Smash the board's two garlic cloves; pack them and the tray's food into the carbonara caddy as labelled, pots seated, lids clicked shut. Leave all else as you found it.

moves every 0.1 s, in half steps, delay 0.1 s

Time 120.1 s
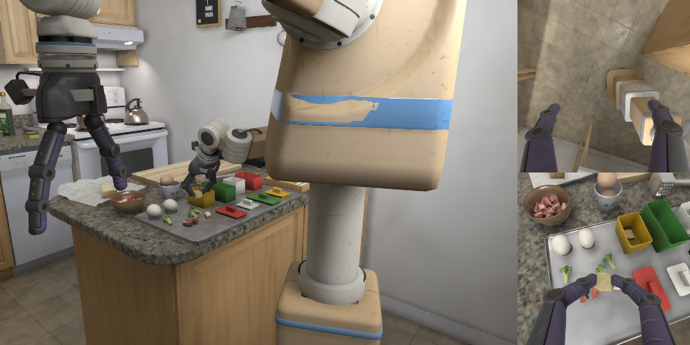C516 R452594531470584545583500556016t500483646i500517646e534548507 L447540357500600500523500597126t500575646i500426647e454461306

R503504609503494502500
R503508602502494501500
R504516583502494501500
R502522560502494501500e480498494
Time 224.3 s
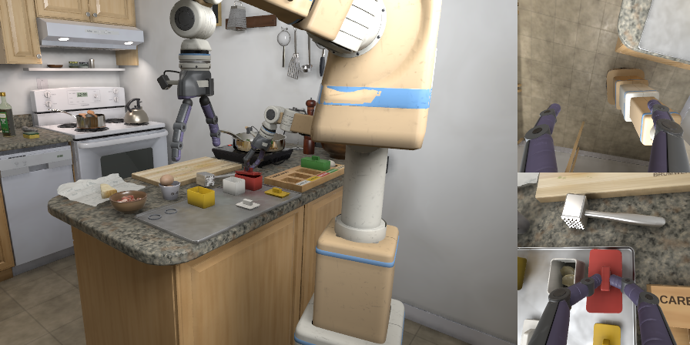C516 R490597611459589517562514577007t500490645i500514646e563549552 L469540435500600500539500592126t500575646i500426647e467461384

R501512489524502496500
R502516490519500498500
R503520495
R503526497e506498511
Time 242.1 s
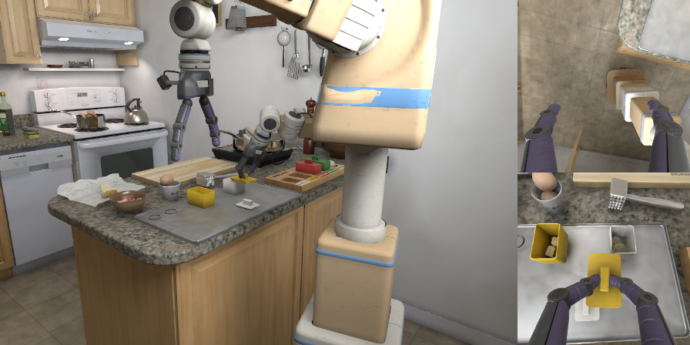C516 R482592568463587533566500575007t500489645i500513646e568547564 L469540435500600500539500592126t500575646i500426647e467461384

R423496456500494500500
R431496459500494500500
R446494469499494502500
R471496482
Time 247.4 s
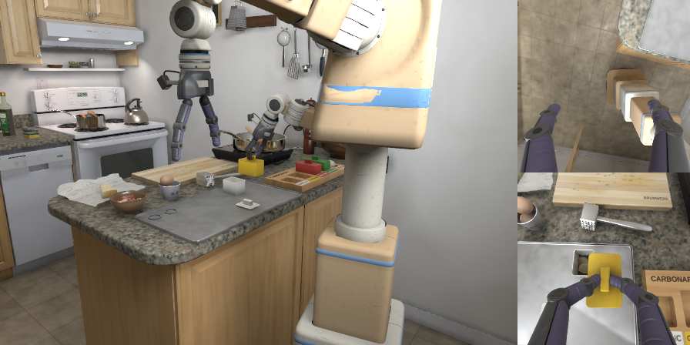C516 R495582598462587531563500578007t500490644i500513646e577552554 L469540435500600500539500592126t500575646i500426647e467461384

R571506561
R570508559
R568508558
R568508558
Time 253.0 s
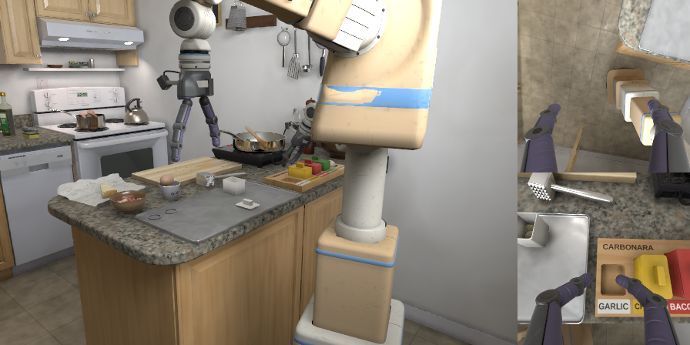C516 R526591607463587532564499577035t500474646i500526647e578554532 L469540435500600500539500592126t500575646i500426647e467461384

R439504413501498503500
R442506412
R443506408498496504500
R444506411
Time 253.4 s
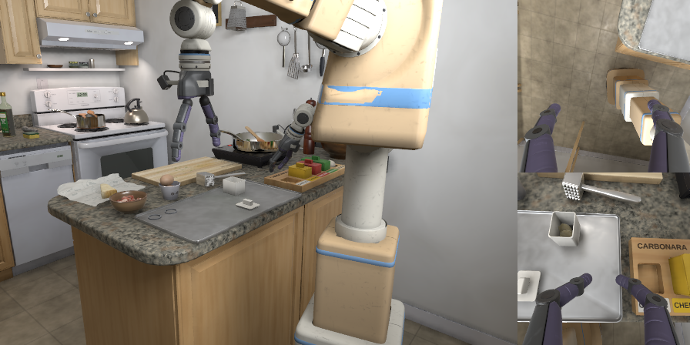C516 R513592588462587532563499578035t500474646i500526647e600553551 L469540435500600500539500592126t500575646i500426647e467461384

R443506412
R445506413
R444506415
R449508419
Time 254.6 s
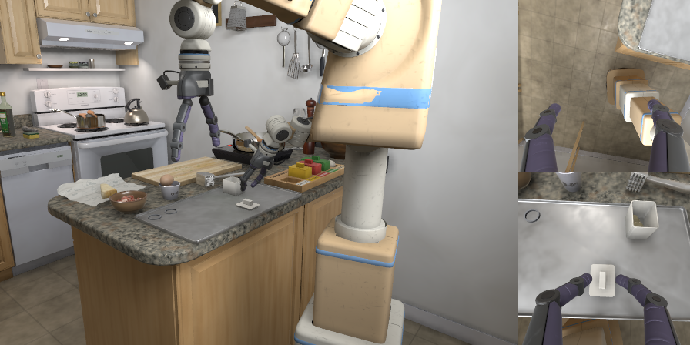C516 R491598555461587531562500578035t500474646i500526647e574546570 L469540435500600500539500592126t500575646i500426647e467461384

hold
R503524497500498500500t500505500i500494499
R503550495
R504560495t500505500i500494500e501510478
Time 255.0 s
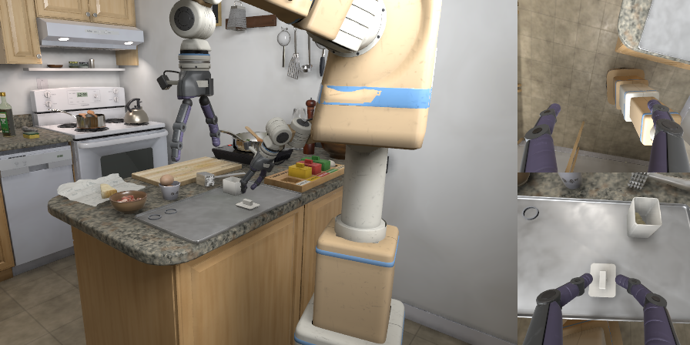C516 R491603554461587531561500579028t500478646i500522647e574547569 L469540435500600500539500592126t500575646i500426647e467461384

R503554499t500505500i500495500e502512477
R504530500t500505500i500495500e502506486
Rt500505500i500495500e501502494
Rt500505500i500495500
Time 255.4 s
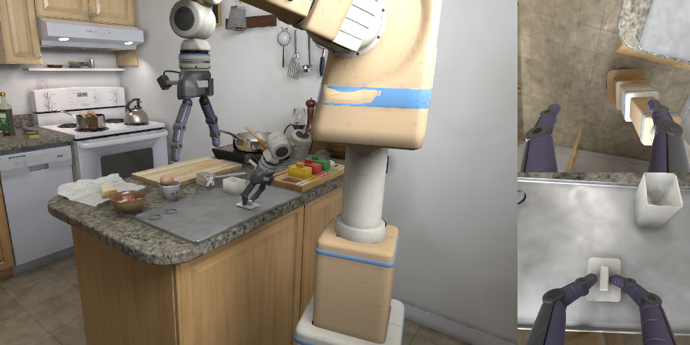C516 R491610554461587531561500579016t500484646i500517647e574548566 L469540435500600500539500592126t500575646i500426647e467461384

Rt500505500i500495500
Rt500505500i500495500
Rt500504498i500493497
Rt500514493i500479489
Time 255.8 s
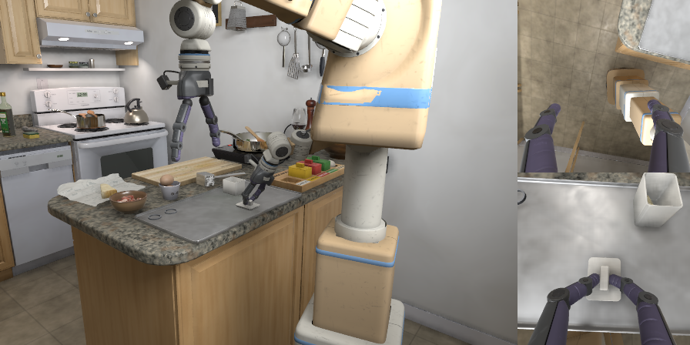C516 R491610554461587531561500579010t500487647i500514647e574548566 L469540435500600500539500592126t500575646i500426647e467461384

Rt500522487i500466480
Rt500525486i500464478
hold
hold
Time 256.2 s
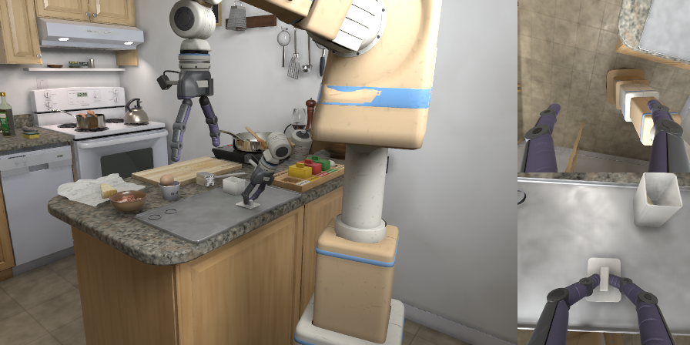C516 R491610554461587531561500579007t500489645i500513646e574548566 L469540435500600500539500592126t500575646i500426647e467461384

hold
R502486501
R502470501
R501452503
R499438506
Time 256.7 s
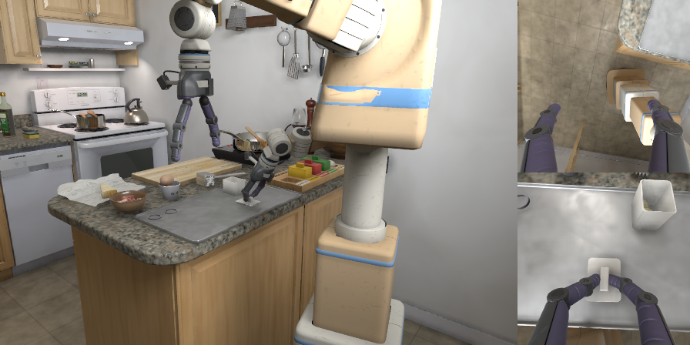C516 R491605555461587530561500579007t500489645i500513646e574547567 L469540435500600500539500592126t500575646i500426647e467461384

R493428519
R489430534
R480452553
R475476568
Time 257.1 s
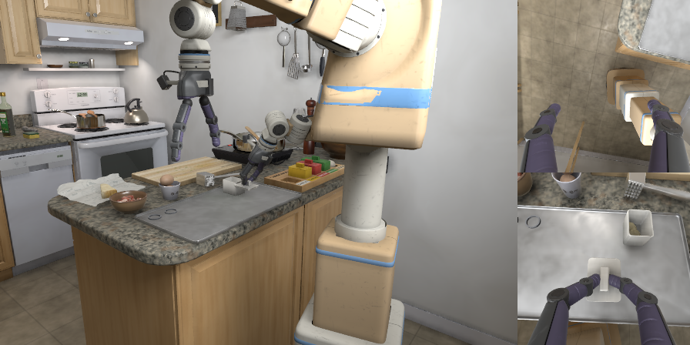C516 R488592561461587530561500579007t500489645i500512646e575548567 L469540435500600500539500592126t500575646i500426647e467461384

R472492575
R472494575
R476496566
R482496553
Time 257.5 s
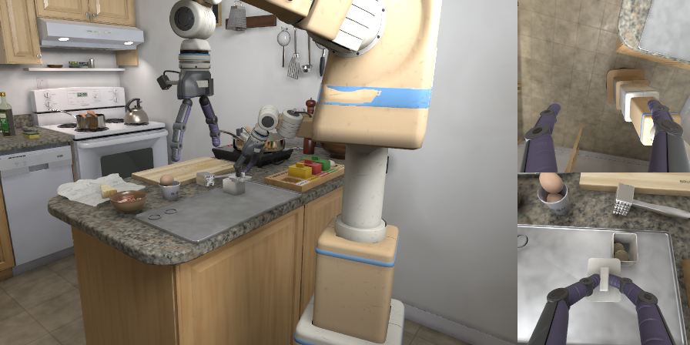C516 R483591575461587530561500579007t500489645i500512646e574549562 L469540435500600500539500592126t500575646i500426647e467461384

R490496531
hold
hold
hold
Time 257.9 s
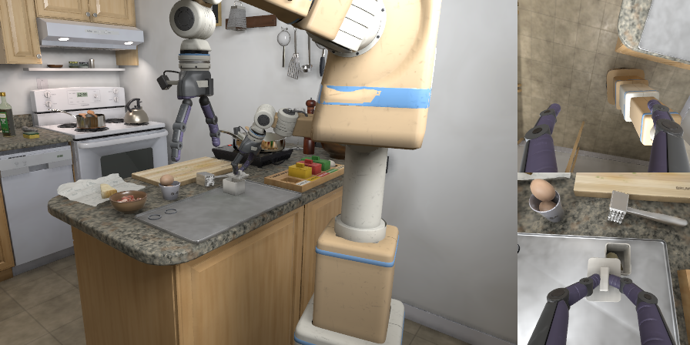C516 R481591580461587530561500579007t500489645i500512646e572550560 L469540435500600500539500592126t500575646i500426647e467461384

hold
R496496518496500500500
R490496537488500501500
R484498554480502500500
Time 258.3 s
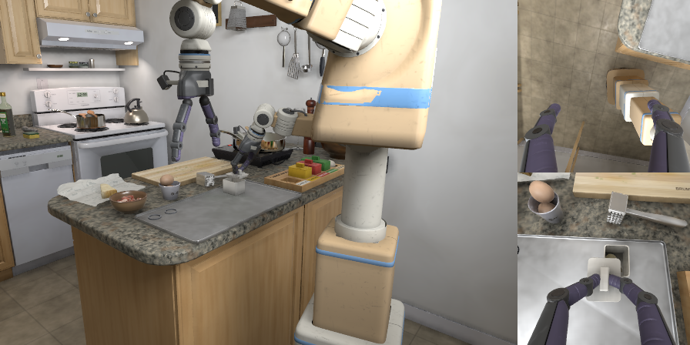C516 R480591584461588527561503579007t500489645i500512646e570550557 L469540435500600500539500592126t500575646i500426647e467461384

R484502559478502499500
R489508543480500500500
R495516524484500501500
R502520510491500500500
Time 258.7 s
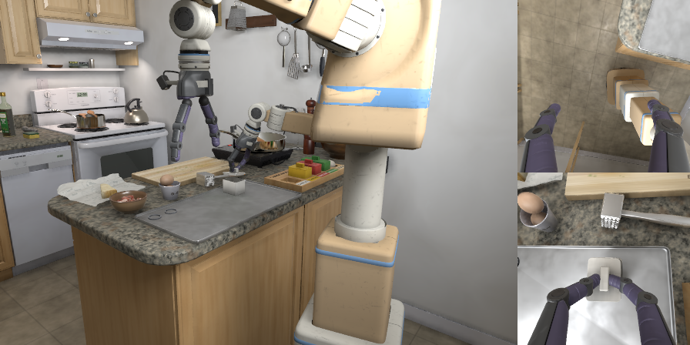C516 R477594592461591514562514578007t500489645i500512646e559548551 L468540435500600500539500592126t500575646i500426647e467461384

R505518504
R505510509
R502504514502500501500
R498502508515502500500
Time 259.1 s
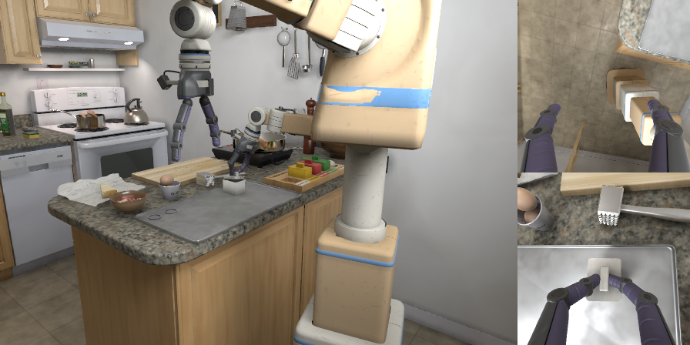C516 R477597594461591513561515578007t500489645i500512646e559547552 L469540435500600500539500592126t500575646i500426647e467461384

R499506497529502500500e535506538
R502512490529502500500
R504516491520500500500
R504520495511500501500
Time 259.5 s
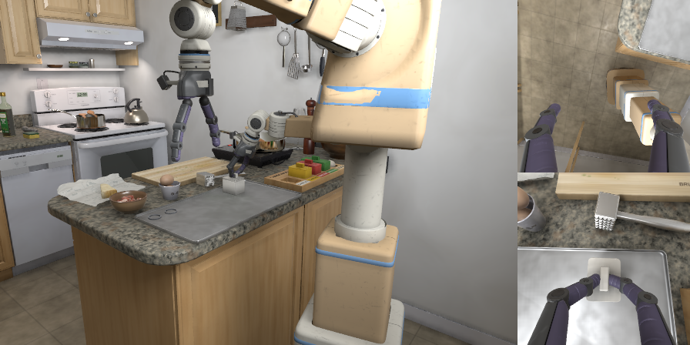C516 R476599594461587529562501578007t500489645i500513646e565548558 L469540435500600500539500592126t500575646i500426647e467461384

R503526497
R504526500
hold
hold
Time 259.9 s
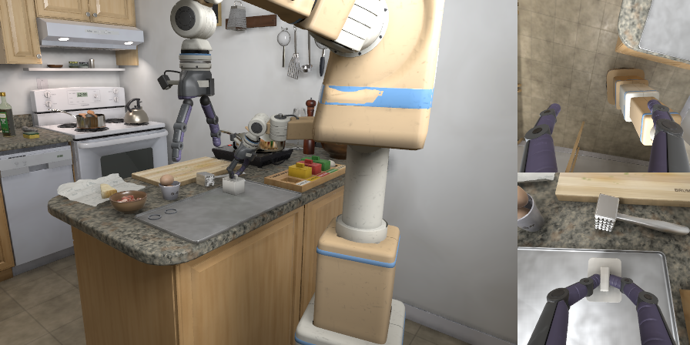C516 R476599593460586532563500578007t500489644i500513645e565548559 L469540435500600500539500592126t500575646i500426647e467461385

hold
hold
R504506500
R506488501
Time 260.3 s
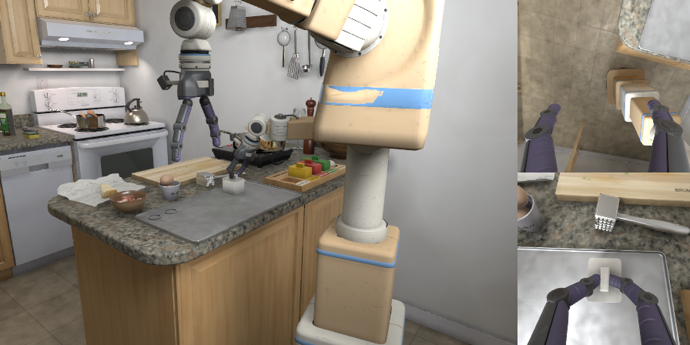C516 R476599593461586532562500578007t500489644i500513645e565548559 L469540435500600500539500592126t500575646i500426647e467461385

R506470501
R509454500
R524442505
R540440514
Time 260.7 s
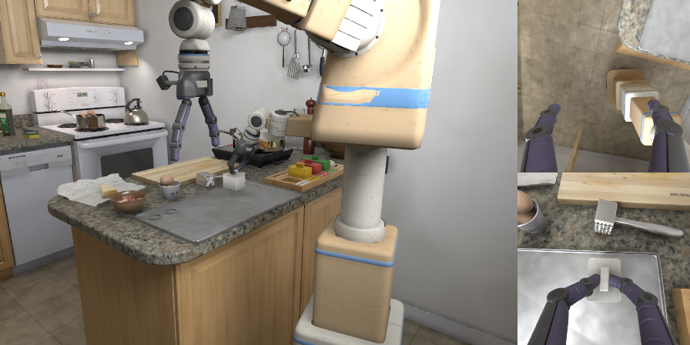C516 R478592594461587531562500578007t500489645i500513646e567549559 L469540435500600500539500592126t500575646i500426647e467461384

R560458528
R575484537
R586498542
R585500539
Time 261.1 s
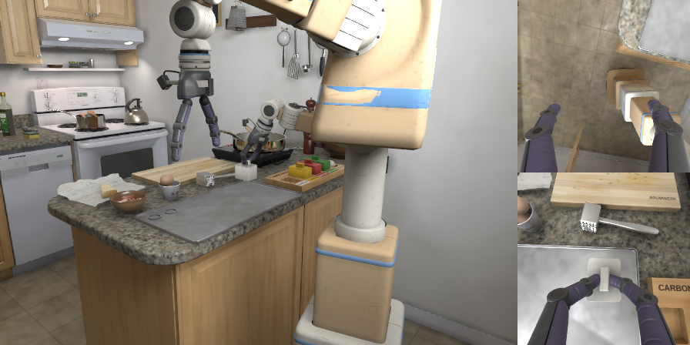C516 R492587601461587531562500578007t500489645i500513646e575552554 L469540435500600500539500592126t500575646i500426647e467461384

R585498539
R583498540
R585500541
R585498541
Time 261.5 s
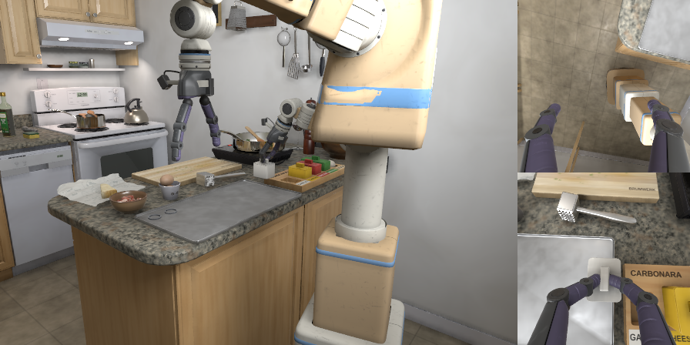C516 R510587609461587530562500578007t500489645i500513646e576554542 L469540435500600500539500592126t500575646i500426647e467461384

R576498535
R562498528
R536498517
hold
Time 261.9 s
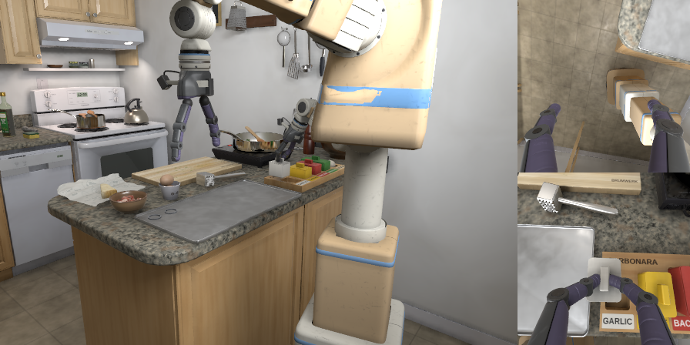C516 R522588615461587531562500578007t500489645i500513646e569552536 L469540435500600500539500592126t500575646i500426647e467461384

hold
R504496502500502500500
hold
hold
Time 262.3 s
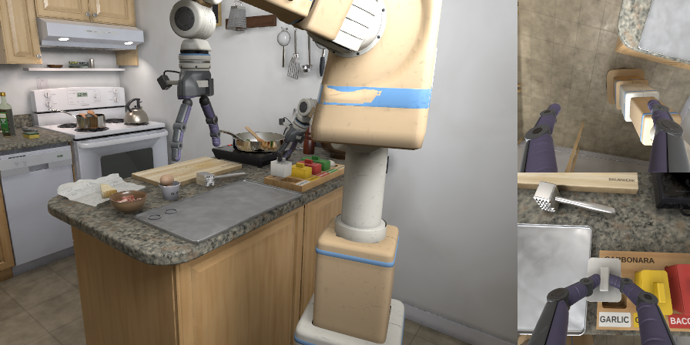C516 R522588615462587531563500578007t500489645i500513646e569552536 L469540435500600500539500592126t500575646i500426647e467461384

hold
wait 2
Re502500514
hold
R503498499e501500518
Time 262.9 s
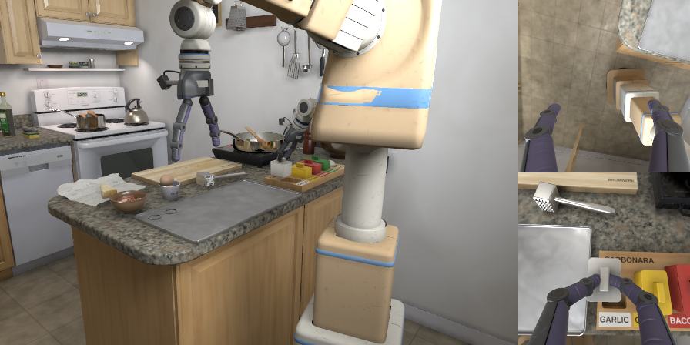C516 R522588615462587531563500578007t500489645i500513646e570552538 L469540435500600500539500592126t500575646i500426647e467461384

Re497500521
R512496503496500500500
R525496507491500500500
R540496509485498500500
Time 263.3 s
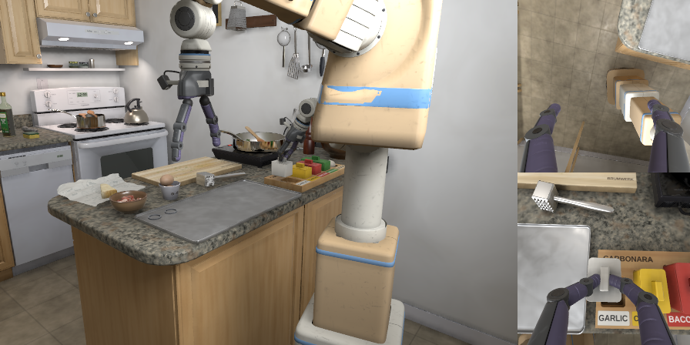C516 R525588616462588529563502578007t500489645i500513646e564551539 L469540436500600500539500592126t500575646i500426647e467461384

R549496509481498498500
R543502507478498499500
R530508507481500498500
R516512508487500499500
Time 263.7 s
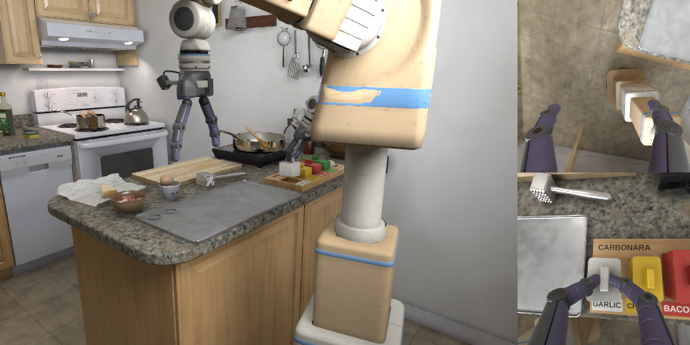C516 R532589617461591516562513577007t500489645i500513646e551544545 L469540435500600500539500592126t500575646i500426647e467461384

R507518503
R504516506
R502506514
R500502509512502499500
